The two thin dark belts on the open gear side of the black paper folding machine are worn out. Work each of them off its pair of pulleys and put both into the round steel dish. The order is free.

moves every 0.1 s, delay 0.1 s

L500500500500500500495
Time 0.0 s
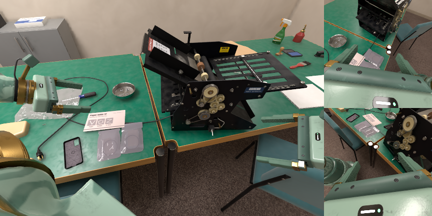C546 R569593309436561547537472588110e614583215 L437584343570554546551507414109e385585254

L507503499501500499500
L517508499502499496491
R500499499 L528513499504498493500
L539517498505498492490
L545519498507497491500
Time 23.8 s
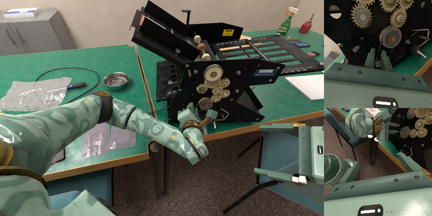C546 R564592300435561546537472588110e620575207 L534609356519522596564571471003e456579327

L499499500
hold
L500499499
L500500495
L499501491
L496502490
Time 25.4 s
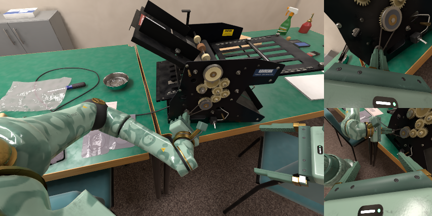C546 R564592300435561546537472588110e619575207 L527617351520521596565570471003e450584324

L505507497
L510500497499500500500
L513492498500501500500
L515486499
L517482499500501500500e514492503
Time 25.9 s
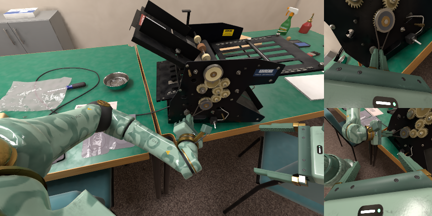C546 R564592300435561546537472588110e620575207 L532616350521521596564571471003e456585324

L518481499501502499500
L519481498
L519482499501501500500
L519483498501502500500
L518484494501502499500
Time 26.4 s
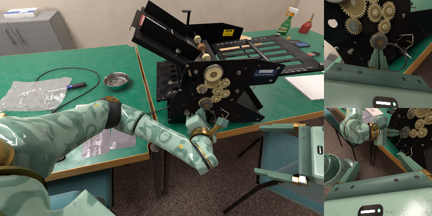C546 R564592300435561546537472588110e619575207 L544606349524519595564571470003e464581324

L516484490501502499500
L510488481
L503493475501501499500
L500496477
L499497483
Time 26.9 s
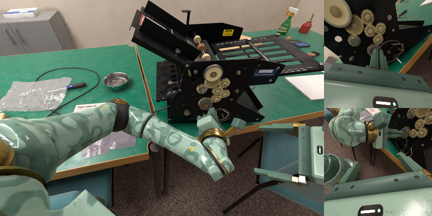C546 R564592300435561546537472588110e620575207 L548600339526518595564570469003e468585321

L499498491
hold
hold
hold
hold
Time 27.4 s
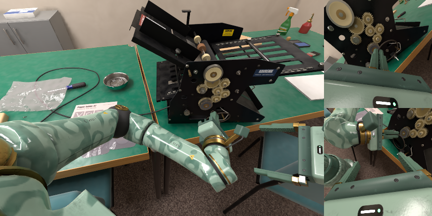C546 R564592300435561546537472588110e620575207 L548600337526518595564570469003e469586319

hold
hold
hold
hold
hold
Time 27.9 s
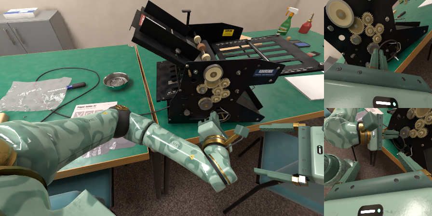C546 R564592300435561546537472588110e619575207 L548600337526518595564570469003e469586319

hold
hold
hold
hold
hold
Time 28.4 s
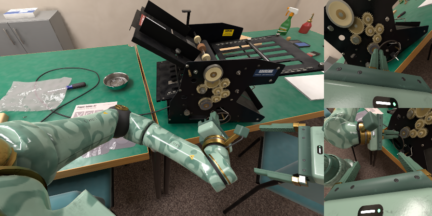C546 R564592300435561546537472588110e619575207 L548600337526518595564570469003e469586319

hold
hold
hold
hold
hold
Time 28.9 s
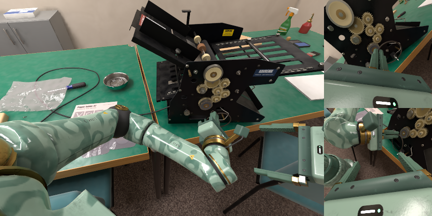C546 R564592300435561546537472588110e619575207 L548600337526518595564570469003e469586319

hold
hold
hold
hold
hold
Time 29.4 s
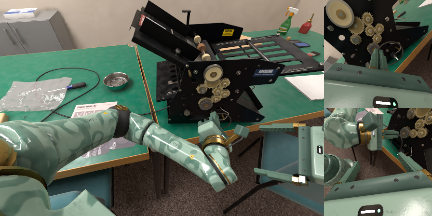C546 R564592300435561546537472588110e619575207 L548600337526518595564570469003e469586319

hold
hold
hold
hold
hold
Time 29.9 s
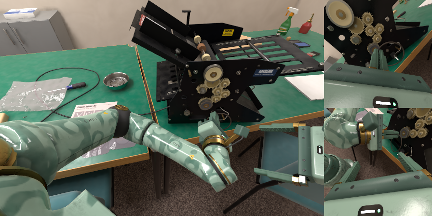C546 R564592300435561546537472588110e619575207 L548600337526518595564570469003e469586319

L486502499498498499500
L471504498495495497500
L458506498492493495500e468516495
L449507499491491494500e461518492
L445507502492489494500e457517488
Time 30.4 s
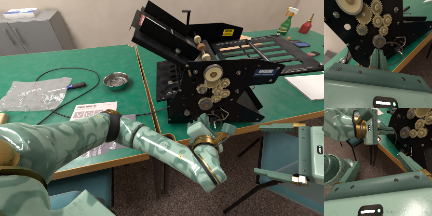C546 R564592300435561546537472588110e620575207 L534602337520526594570563468003e455592318

L444507504492488493500e455514487
L444506507493489492500
L445505510494489492500
L447505514494489492500
L447504518495489492500
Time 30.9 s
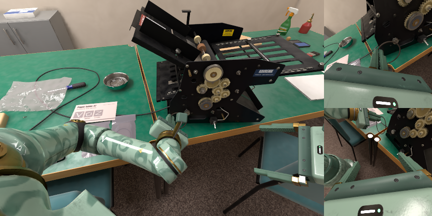C546 R564592300435561546537472588110e620575207 L500606342505539592585546476003e428594313

L449503521496490492500
L451503524496490492500e455466504
L453502528496491491500
L456502532496491491500
L459502535495492491500
